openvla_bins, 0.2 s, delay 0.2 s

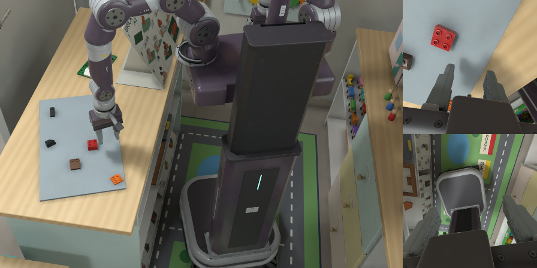R 228 -372 1818, -6 66 75, 98 -10 17, 94. L -309 10 1576, -6 66 75, 91 -28 32, 45. Base. Camera 2065, 6 -66 -75

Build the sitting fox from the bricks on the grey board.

128 128 128 128 128 128 255 138 157 109 129 118 116 123 128 128 128
